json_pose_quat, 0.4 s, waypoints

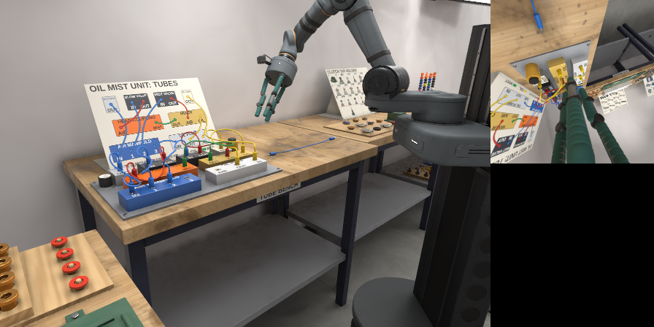R 576 -82 984, 33 53 -78, -93 32 -18, 28. Base. Camera 566 995 1184, 6 -94 -33, -100 -7 0
{"arm": {"position": [0.576, -0.082, 0.984], "rotation": [0.308, -0.570, 0.752, 0.116], "gripper": 0.028}, "base": [0.000, 0.000, 0.000]}

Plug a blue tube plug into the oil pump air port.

{"arm": {"position": [0.537, -0.133, 0.952], "rotation": [0.359, -0.384, 0.827, 0.200]}}
